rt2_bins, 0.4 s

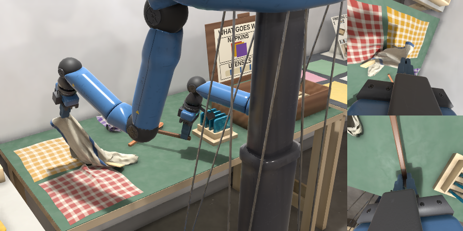R 386 -81 886, 18 11 -98, 52 -86 0, 12. L 549 345 1040, 47 0 -88, 88 -1 47, 2. Base. Camera -818 840 1678, 74 -53 -42, -59 -81 -1

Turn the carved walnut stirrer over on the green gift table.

0 125 132 131 128 128 74 254 128 128 128 128 128 128 247 128 128 128
